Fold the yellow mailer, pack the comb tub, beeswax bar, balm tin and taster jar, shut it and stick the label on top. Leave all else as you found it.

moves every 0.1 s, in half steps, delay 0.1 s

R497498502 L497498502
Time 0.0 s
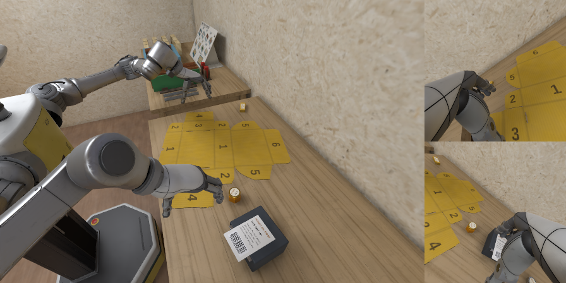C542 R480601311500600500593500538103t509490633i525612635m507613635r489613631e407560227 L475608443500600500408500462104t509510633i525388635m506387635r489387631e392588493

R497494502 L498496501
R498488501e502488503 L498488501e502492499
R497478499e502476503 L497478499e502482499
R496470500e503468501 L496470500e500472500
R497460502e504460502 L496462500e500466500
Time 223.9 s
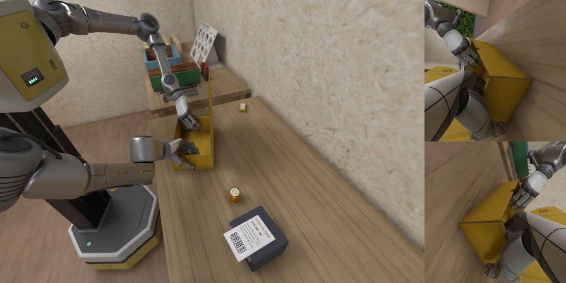C542 R471638379559581497501504600036t514524634i525577636m507577635r488578632e417539292 L472638441559581502501497600037t514476634i525423635m506423635r488423631e414544530

R490422476507506531500 L492420526495494531500
R488430465504510530500 L489430537495488531500
R488440453504514530500 L488442547497486530500
R486448445503516528500 L487448557499486529500
R484454438503516528500 L486452562499484529500
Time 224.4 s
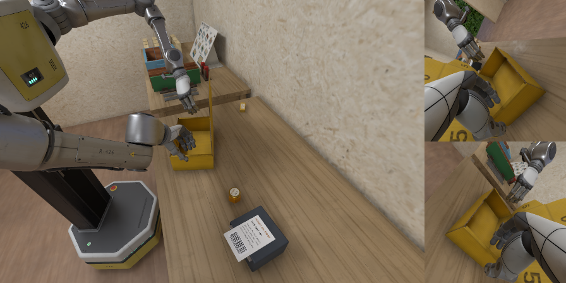C542 R468621371536593498507500600036t514525634i525577635m507577635r488578632e415520289 L469621449537593501495501600037t514476634i525423635m506423635r488423631e414522532

R484456438503516528500 L484454563499484529500
R486468457501510521500 L488468547499488522500
R493486481499504510500 L495486519
R498498497 L499498505
hold
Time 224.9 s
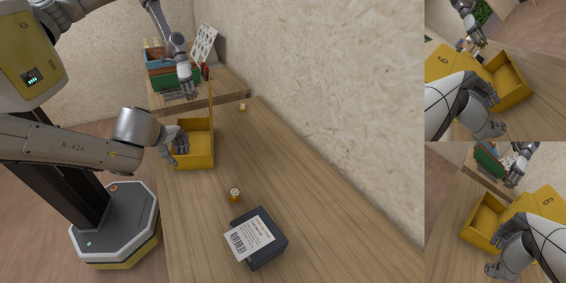C542 R464612359517599497518500598036t514525634i525577635m507577635r488578632e409507285 L465612461518598502484501599037t514476634i525423635m506423635r488423631e410506534

hold
hold
hold
R497500499 L496498500
R497500499
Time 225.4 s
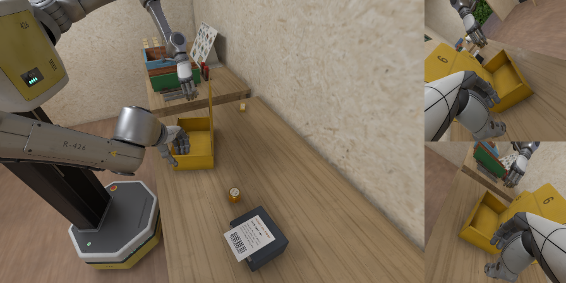C542 R464612359517599496518501598036t514525634i525577635m507577635r488578632e409507285 L466612461518598502484500599037t514476634i525423635m506423635r488423631e410506533

hold
L498498501
hold
Ri500501500
Rt499495501i501507502m500504501r500498499
Rt497483502i501518503m500514502r500482490
Rt496473500i501528500m500525501r500471472
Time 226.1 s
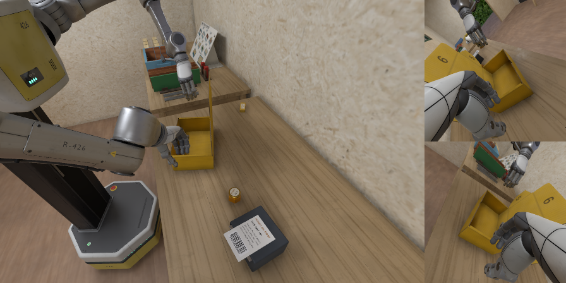C542 R464612359517599496518501598043t514521635i525582637m507580636r488575630e409507285 L465612461518598502484500599037t514476634i525423635m506423635r488423631e410506534

Rt496473497i500526497m500529499r501470454
Rt497482497m500521498r502487458
Rr501497473
hold
Rr500500495
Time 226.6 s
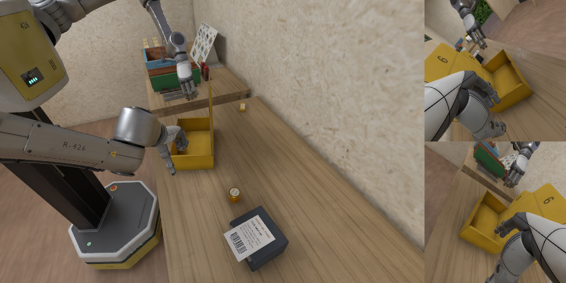C542 R464613359517599496518501598103t509490633i525612635m507612635r489543575e409507285 L465612461518598502484500599037t514476634i525423635m506423635r488423631e410506534

R489498493503498498500 L488498507497502499500
R461494474511492491500 L459494525490508492500
R434490456517486485500 L430490539482512485500
R420488448520484483500 L418486547480514482500
R419488446520484483500 L419488551481516484500
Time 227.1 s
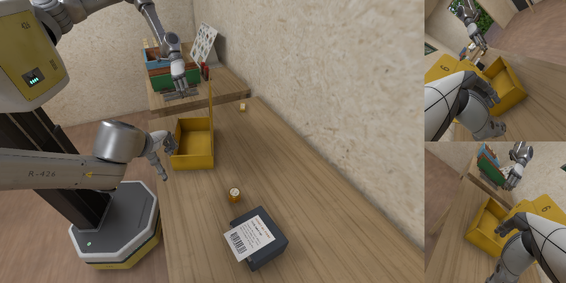C542 R455611353524597507511491599103t509490633i525612635m507613635r489543572e398513275 L456611467524597493490510599037t514476634i525423635m506423635r488423631e399511544

R423490446520484483500 L423492551479516485500
R429492447520484483500 L425494550479516485500
R429494447520484483500 L425494550479516485500
R436494455519484484500 L432494543480514486500
R461496474 L461496524488506491500
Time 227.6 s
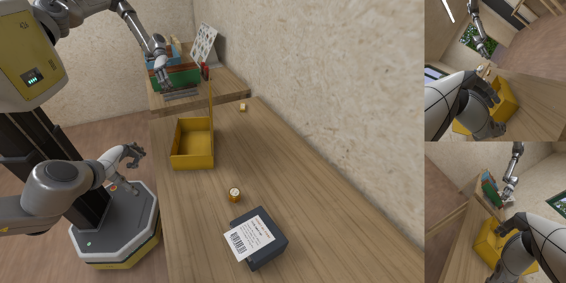C542 R436608339536589528493472596103t509490633i525612635m507613635r489543572e367523258 L436608479536589471508528596037t514476634i525423635m506423635r488423631e369521561

R489498493503498498500
hold
R503502501500500500500
hold
hold
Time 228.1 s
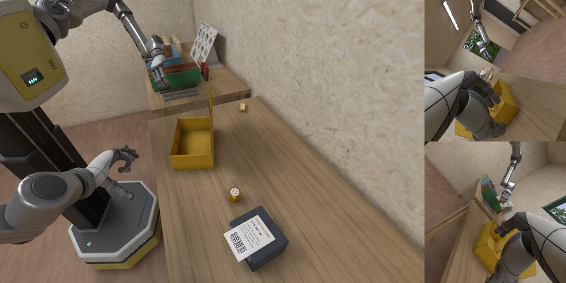C542 R433608338537587532490470595103t509490633i525612635m507613635r489543572e361523257 L434608481538587467510531594037t514476634i525423635m506423635r488423631e363521562

R495496499
hold
B503496500
B511486500
B520474500
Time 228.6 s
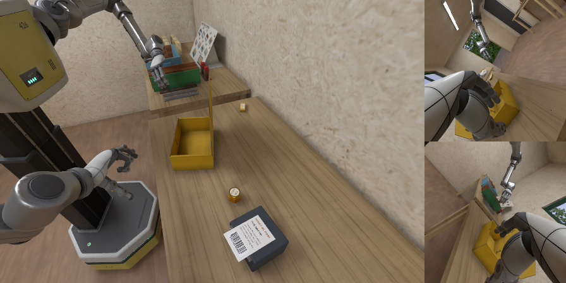C542 R433608337538587532490470595103t509490633i525612635m507613635r489543572e362522256 L434608480538586467510532594037t514476634i525423635m506423635r488423631e364521562

B528465501
B533459501
B536456501
R497498502 B534457500
B530462500
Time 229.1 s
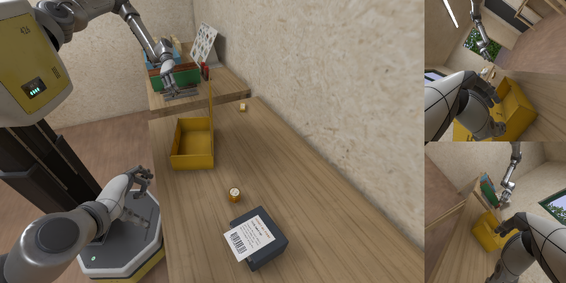C542 R451608315537587532490469595103t509490633i525612635m507613635r489543572e377523238 L451608459538587468509531595037t514476634i525423635m506423635r488423631e379521543

B523471500
B514482501
hold
hold
hold
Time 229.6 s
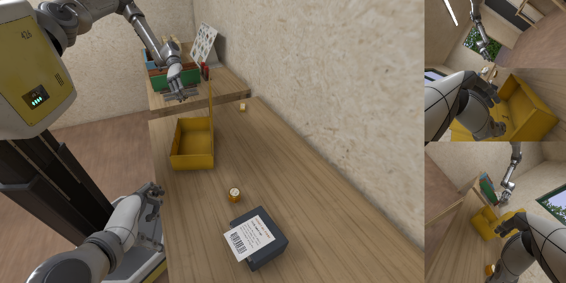C542 R460608305537587532490469595103t509490633i525612635m507613635r489543572e388522224 L459608448538587468509531595037t514476634i525423635m506423635r488423631e388521530

hold
hold
hold
hold
hold
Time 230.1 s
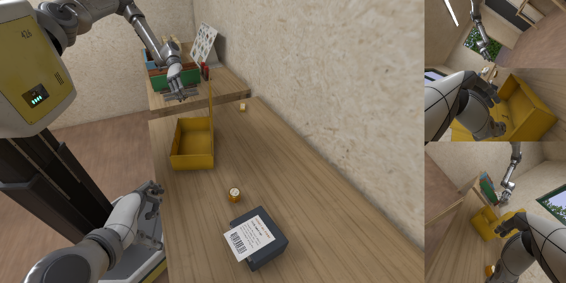C542 R460608305537587532490469595103t509490633i525612635m507613635r489543572e388522224 L459608448538587468509531595037t514476634i525423635m506423635r488423631e389521530

hold
hold
R510502485500516504500t501504501i500496501m500497500 L514508527500486504500t500502500i500497500m501498500r500497500
R521504469501530506500t501508501i500493501m500494500 L529516552501472509500t499505500i500494500m501494500r500494500
R521504462501536506500i500490500m500491500 L531518563502466511500t499507500i500493500m500493500r500493500
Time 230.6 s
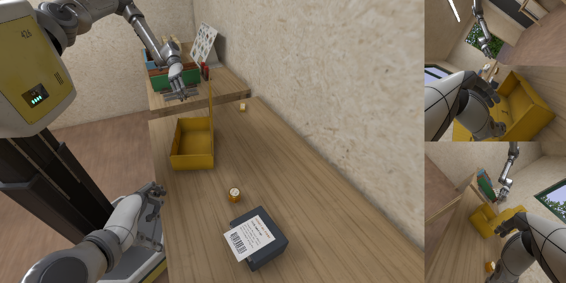C542 R461609303538588529498469595101t509492634i525609636m507611635r489543572e387522224 L461609453538588470502531595040t514477634i525422635m507421635r488421631e388521530

R520502463500536507500i500497500m500495500 L532518565503464510500
R521504464501536509500t501503499i500498499m500495500 L532518565503466510500
R525504464501536509500t501503500i500498500m500496500 L535518563503466510500
R524504462500536507500t500501500i500501500m500499500 L542516554503464510500
R522504463500536507500t500506501i500497500m500496500r500500499 L547514547503464510500
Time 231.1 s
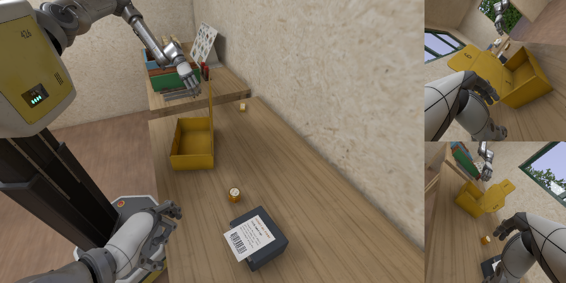C542 R468610293538591517532469590085t510500634i525601636m507601635r489543572e381523223 L471615470536592484469528591051t513483634i525416635m506415635r488415631e385522531

R522504463500536507500t500501500i500499500m500499500r500500499 L551512539503466510500
R522504463500536507500t500502500m500499500 L558510531503466510500
R524504462500536507500t500499500i501500500r500500501 L564506522503464510500
R524504462501538506500i500499500 L570504516503464510500
R524504462501538506500 L574502511503466510500
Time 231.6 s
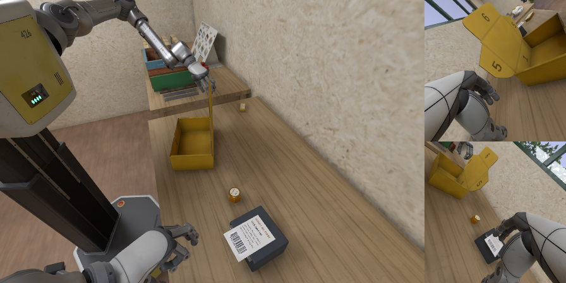C542 R474612282534594506562473574082t511502634i526600636m506600635r489543571e374532222 L486618480529596497438522576052t513483634i525416635m506415635r488415631e390527530

R526504461500536507500 L577500508503466510500
R526504461500536507500 L579500507503466510500
R524502462500538507500 L579502507503466510500
R524502462500536507500 L579502507503466510500
R525504464500536507500 L577500508503464510500
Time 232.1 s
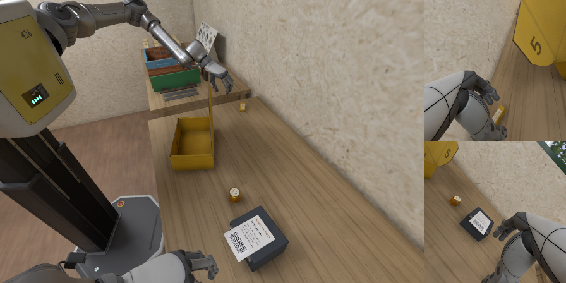C542 R481613271527596496585478548082t511502634i525600636m506600635r489543572e371544223 L507620483518598506416512553052t513483634i525416635m506415635r488415631e404533525

R525504464500536507500 L576502506505464509500
R525502464500536507500 L573504505505466509500
R524502462500536507500 L567512507503466510500
R524502462500536507500 L559524504502468508500
R524504462500536507500 L549548503503478505500
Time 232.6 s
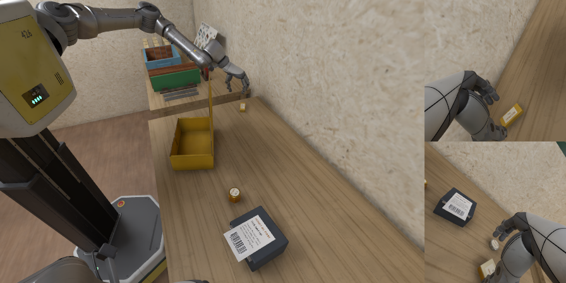C542 R488615261516598490598485516082t511502634i525600636m506600635r489544572e375553225 L526623485505599512403502523052t513483634i525416635m506415635r488415631e421539515

R525504464500536507500 L540568504504488502500
R523504465501536509500 L521576504
R523506465501536509500 L507570500
R522506466500534507500 L498542501501500497500
R519510470498534508500 L497512499
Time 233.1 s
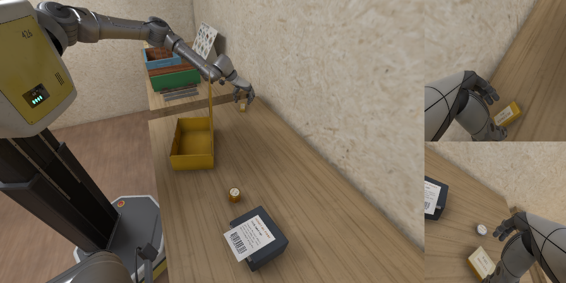C542 R495617250504599487598494482082t511502634i525600636m506600635r489544572e383560228 L533641486501599514401499515052t513483634i525416635m506415635r488415631e430552505

R517514474498536508500
R518522475500534507500
R519546473499524505500
R517568474499512503500
R509576483
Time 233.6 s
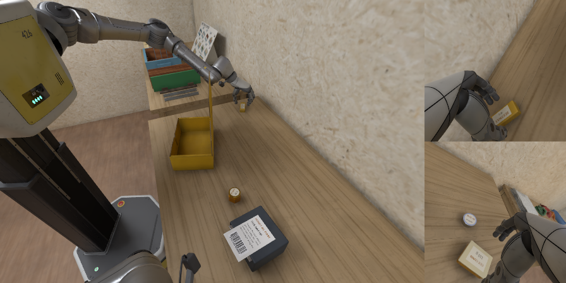C542 R500626242493599488590501456082t511502634i525600636m506600635r489544572e393568234 L534641486502599514401500515052t513483634i525416635m506415635r488415631e430554505

R500570493
R497542499499500498500
hold
hold
R498498501
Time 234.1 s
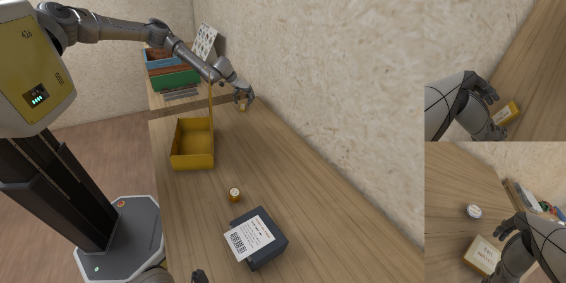C542 R501638241493599488589500455082t511502634i525600636m506600635r489544572e394576238 L533641486502599514401500515052t513483634i525416635m506415635r488415631e429554505

hold
hold
hold
R500498500 L500498500
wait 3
R498522501
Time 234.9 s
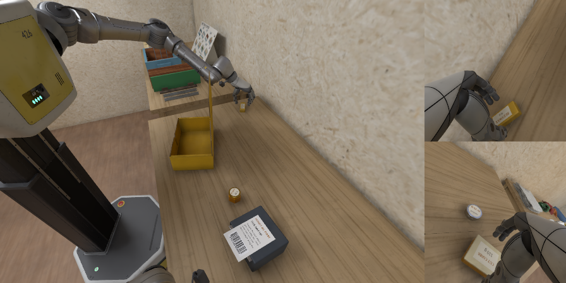C542 R501638241494599488589500455082t511502634i525600636m506600635r489544572e395576239 L534641486502599514401500515052t513483634i525416635m506415635r488415631e430554505

R498546501
R497548502
R498534501
R498516501
hold
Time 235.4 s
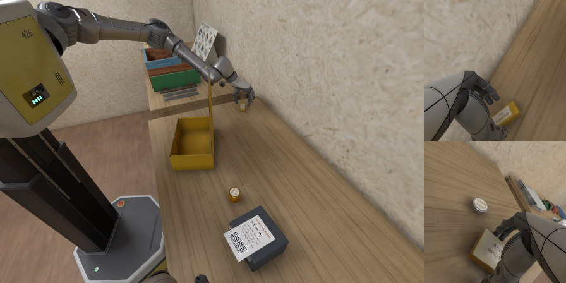C542 R501647241493599488589501455082t511502634i525600636m506600635r489544572e395581242 L534641486502599514401500515052t513483634i525416635m506415635r488415631e430554505

hold
Ri500499500m500498500
Rt500503500i500496500m500495500
Ri500496500m500495500
Ri500496500m500495500
Rt500503500i500496500m500495500
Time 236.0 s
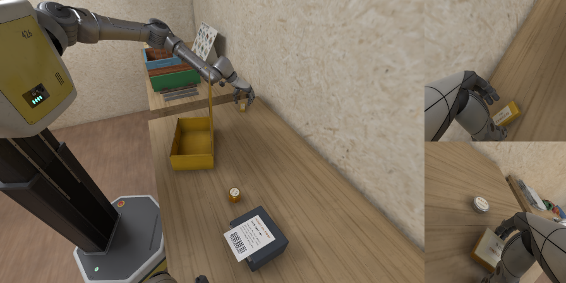C542 R501648241494599488589500455076t511504634i525597636m506596635r489544572e395581242 L534641486502599514401500515052t513483634i525416635m506415635r488415631e430554505

Ri500496500m500495500
Rt500503500i500496500m500495500
Rt500503500i500496500m500495500
Ri500495500m500495500
Rt501503500i500495500m500495500
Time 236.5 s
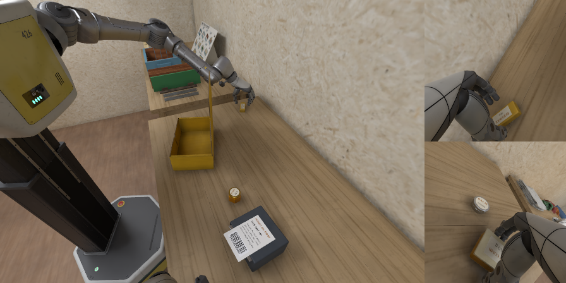C542 R501648241494599488589500455065t512508634i525590636m506588635r489544572e395581242 L534641486502599514401500515052t513483634i525416635m506415635r488415631e430554505

Rt501503500i500495500m500495500
Rt501504500i500495500m500495500
Rt501504500i500495500m500495500
Rt500499500i500495500m501500500
Rt500503500i500499500m500499500r500500499
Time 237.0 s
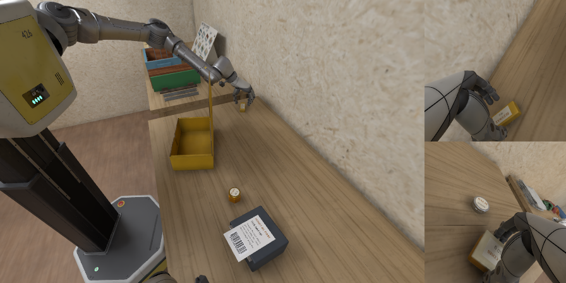C542 R501648241494599488589500455055t512510634i525583636m506582636r489544572e395581242 L534641486502599514401500515052t513483634i525416635m506415635r488415631e430554505

Rt501509500i500498500m500497499r500500498
Rt501514499i500496499m500494498r500500497
Rt501513499r500500497
Rt501513499i499493499m500492498r500500497
Rt501512499r500500497
Rt501512499r500500497
Rt501513499r500500497
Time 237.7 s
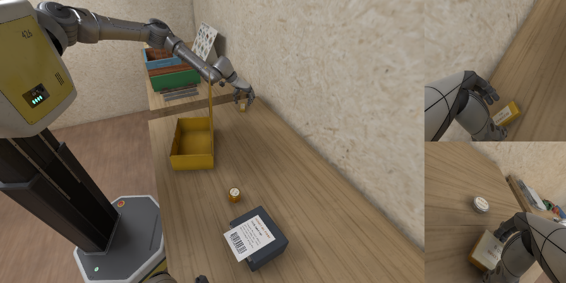C542 R501648241494599488589500455053t512512634i525582635m507582635r489544566e395581242 L534641486502599514401500515052t513483634i525416635m506415635r488415631e430554505

Rt501513499r500501497
R498492501t501513499r500501497
R498466501t501513499m500493499
R498434501t501513499r500501498e505466481
R498410501t501513499e505452474
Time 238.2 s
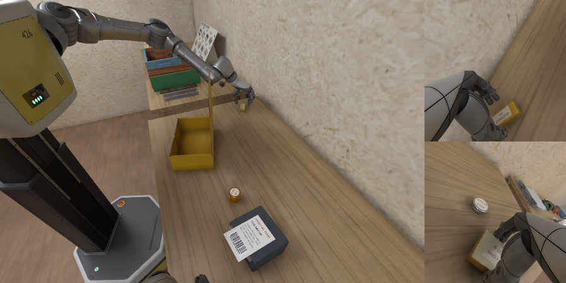C542 R501645241494599488589500455053t512512634i525582636m507582635r489545562e395580241 L534641486502599514401500515052t513483634i525416635m506415635r488415631e430554505

R497398502t501513499r499501499
R493400516500496500500t501513499r499501499
R490412534500492500500t501513499
R483442561499480503500t501513499
R476472584501470502500t501513499
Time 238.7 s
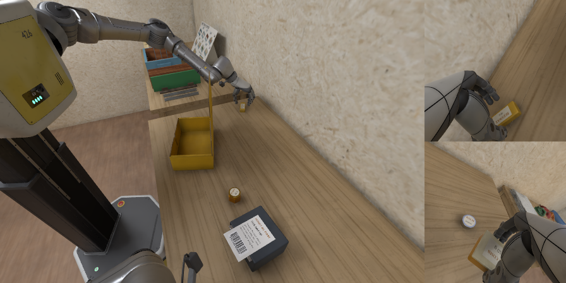C542 R500621244495599487591499458053t512512634i525582636m507582636r489546560e394568234 L534641486502599514401500515052t513483634i525416635m506415635r488415631e430554505

R473492598500466500500t501513499e497500499
R471498604500466500500t501513499e501504502
R469500605501466502500t501513499i500494499
R469500605501466502500t501513499
R471498604503466501500t501513499
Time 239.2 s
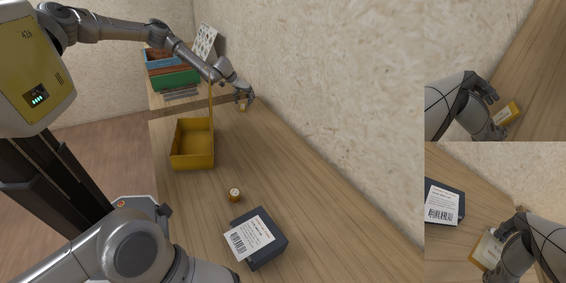C542 R493618273499599485599500490053t512512634i526582636m507582636r488546560e393568234 L534641486502599514401500515052t513483634i525416635m506415635r488415631e430554505

R471498604503466501500t501513499
R471498604501466502500t501513499m499493498
R471500604501464502500t501513499
R470500602503464501500t501513499
R471498604502466499500t501513499e533518524
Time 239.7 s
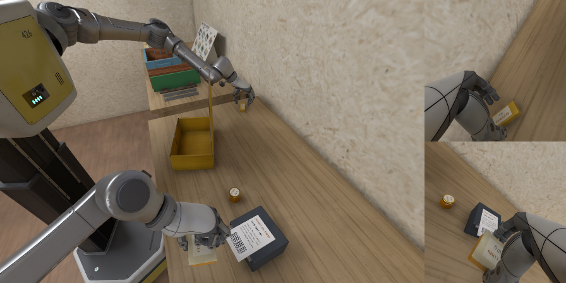C542 R486618298502599485598501519053t512512634i526582635m507582636r488546560e397572237 L534641486502599514401500515052t513483634i525416635m506415635r488415631e430554505

R470498602500466500500
R470498602501466502500
R470498602503466501500
R472498601503466501500
R475498602501466502500
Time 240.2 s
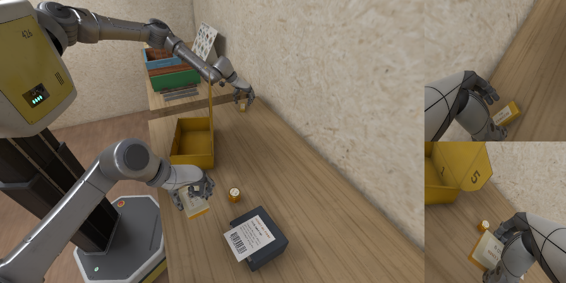C542 R479618326507599487587500549053t512512634i526582635m507582636r488546560e406578245 L534641486502599514401500515052t513483634i525416635m506415635r488415631e430554504

R475498602500466500500
R477498602502466499500
R479496601503466501500
R482496602501466502500
R485498603501466502500
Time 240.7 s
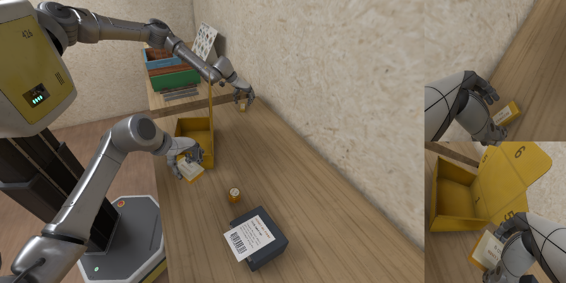C542 R473618354510599490567500574053t512512634i526582635m507582636r488546560e419584259 L534641486502599514401500515052t513483634i525416635m506415635r488415631e430554505

R491498601502468499500e558498566
R496498603502466499500
R505498602503466501500
R511498601503466501500
R513498599502466499500
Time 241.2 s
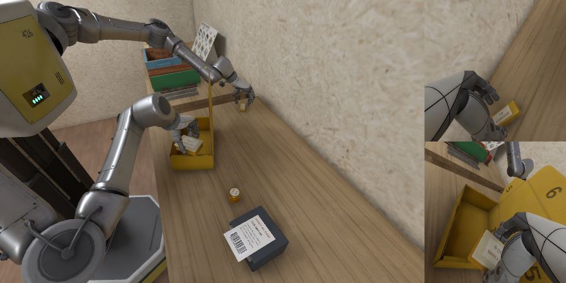C542 R472618386513599494537501593053t512512634i526582635m507582636r488546560e439582283 L534641486502599514401500515052t513483634i525416635m506415635r488415631e430554505

R516498600502468499500
R516498600503468501500
R515502596503468501500
R512526579502472499500
R512552558502480499500
